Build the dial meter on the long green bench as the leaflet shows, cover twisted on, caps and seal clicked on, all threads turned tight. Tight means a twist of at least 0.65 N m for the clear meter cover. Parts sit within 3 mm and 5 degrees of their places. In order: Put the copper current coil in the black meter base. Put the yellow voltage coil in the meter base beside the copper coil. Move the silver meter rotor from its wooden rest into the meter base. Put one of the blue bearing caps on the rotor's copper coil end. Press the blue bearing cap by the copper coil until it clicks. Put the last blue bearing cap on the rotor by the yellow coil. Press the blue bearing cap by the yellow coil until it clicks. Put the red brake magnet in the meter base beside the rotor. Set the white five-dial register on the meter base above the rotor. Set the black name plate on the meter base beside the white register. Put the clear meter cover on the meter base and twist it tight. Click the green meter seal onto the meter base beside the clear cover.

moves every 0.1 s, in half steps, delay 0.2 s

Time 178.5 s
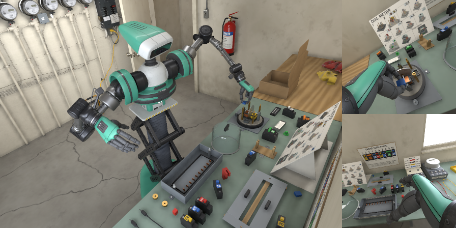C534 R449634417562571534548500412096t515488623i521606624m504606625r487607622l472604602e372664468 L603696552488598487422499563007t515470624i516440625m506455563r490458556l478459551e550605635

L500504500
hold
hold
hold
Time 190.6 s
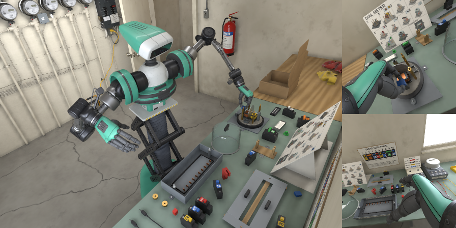C534 R449634417562571534548500412096t515488623i521606624m504606625r487607622l472604602e372664468 L602703552489599488423499564006t516469624i518440626m507456566r490460558l478459553e553607633

hold
L500496498t501489497i500511496
L498500499t500499500i500500501m500500501r500500501l500500501
Lt500501500i500499500
Lt500501500i501498500
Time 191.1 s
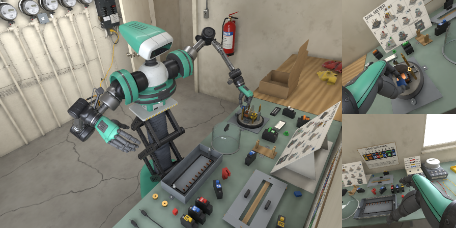C534 R449634417562571534548500412096t515488623i521606624m504606625r487607622l472604602e372664468 L602703552489599488424499564007t516470625i517440626m507456563r490459557l478459551e553607633

Lt500501499i500498499
Lt500502500i500497500
Lt500504500i499495500m500501504r500500502l501501502
Lt500503500i498495500m500500506r500502503l500501502
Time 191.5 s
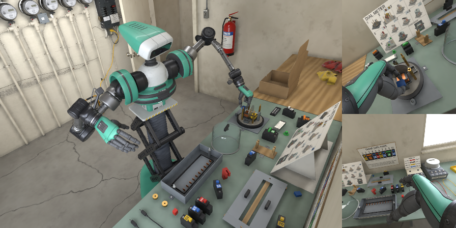C534 R449634417562571534548500412096t515488623i521606624m504606625r487607622l472604602e372664468 L602703552489599488424500565011t515472624i518438626m507456564r490459558l478459552e553607633

Lt500501500m500500506r500501505l501503504
Lt500499500m499500505r500500504
Li499500500m499500502r500499503l501501503
R502496500501500498500 Lm500500502r500499503
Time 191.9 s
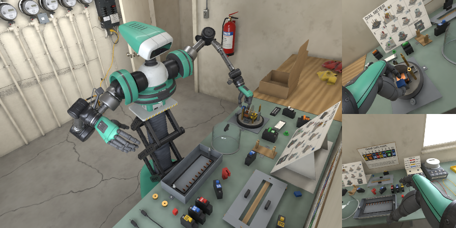C534 R449634417562571534548500412096t515488623i521606624m504606625r487607622l472604602e372664468 L602703552489599488424499565016t515475624i516432626m507456570r490461562l479461555e553607633

R508490498504502493500 Lm500500502r500500502l500500502
R516482496509504485500 Lr500500502
R523470492514506476500
R528458489522508466500e507502496 Ll500499501
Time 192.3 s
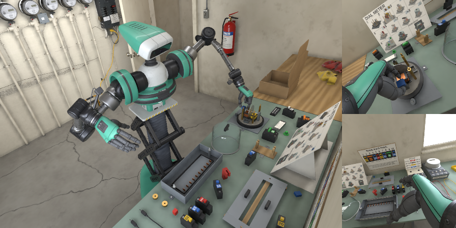C534 R450633417565568535547501412096t515488623i521606624m504606625r487607622l472604602e372664468 L602703552489599488424499564015t515474625i515432626m506457573r490460565l479461558e553607633

R531444486528510456500e507502496
R532430481535512450500e511504493
R531418476543512442500e516506490
R525406469551510433500e516506490
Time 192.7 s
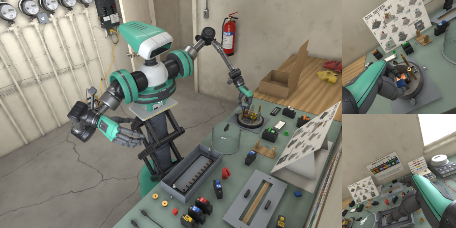C534 R456622415581543540543504410096t515488623i521606624m504606625r487607622l472604602e373664467 L602703552489599488424499565015t515474625i515432626m506457574r490460566l479461559e553607633

R515396461562508427500e518506489
R502388450571504420500e525504483
R486384437577500414500e529504482
R469388419587494410500e530502480
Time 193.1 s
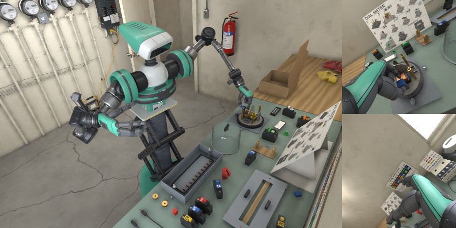C534 R460600408590486541543519412096t515488623i521606624m504606625r487607622l472604602e376664464 L602703552489599488424499564015t515474625i515432626m506457574r490460566l479461559e553607633

R453398405594488406500e534500479
R443414389599480401500e537496476
R436432378600474396500
R434458368601468394500
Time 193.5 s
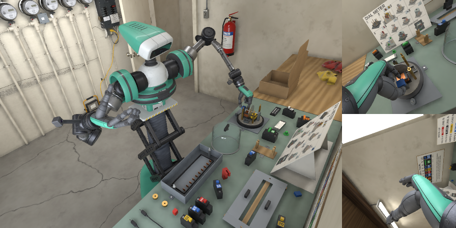C534 R452576390557419515566534432096t515488623i521606624m504606625r487607622l472604602e383664460 L602703552489599488424499564015t515474625i515432626m506457574r490460566l479461559e553607633

R437484365601462392500
R446510367598460389500
R459532372593460386500
R474550383590460382500e545468474
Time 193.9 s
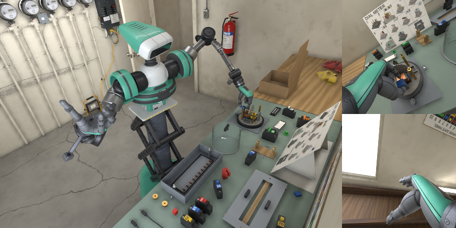C534 R436568362492410456595506470096t515488623i521606624m504606625r487607622l472604602e391661454 L602703552489599488424499564015t515474625i515432626m506457574r490460566l479461559e553607633

R491564397586464381500e544462477
R505572414581470380500e540456480
R518574434575476382500e539454482
R527574452570482385500e537452482
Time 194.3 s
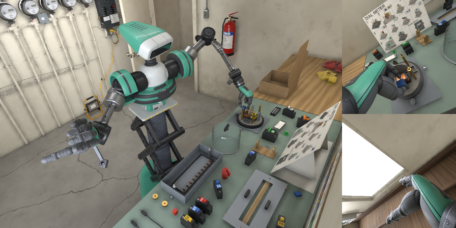C534 R430581337460476411580444480096t515488623i521606624m504606625r487607622l472604602e401655449 L602703552489599488424499565015t515474625i515432626m506457574r490460566l479461559e553607633

R534570471567490390500e533450485
R535560485562500396500e534448489
R531546498558508403500e531446492
R527534510552514411500e528448495
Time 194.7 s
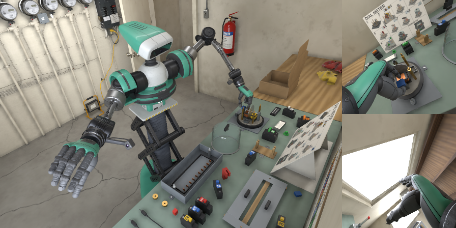C534 R436598327480546413524416451096t515488623i521606624m504606625r487607622l472604602e408646445 L602703552489599488424499564015t515474625i515432626m506457574r490460566l479461559e553607633

R519524518547520418500e522446497
R516516523543524425500e518446499
R511510526539526434500e517452502
R509506529535526444500e513454503
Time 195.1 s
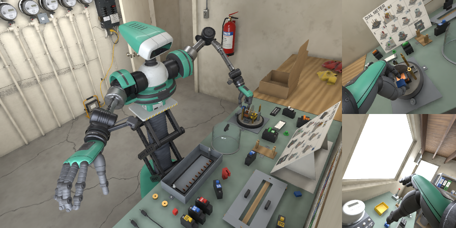C534 R442607330512575435470441425096t515488623i521606624m504606625r487607622l472604602e414635444 L602703552489599488424499565015t515474625i515432626m506457574r490460566l479461559e553607633

R507502529531524451500e513462503
R505498528527524458500e511464503
R502500526523522467500e507470502
R502496522518518475500
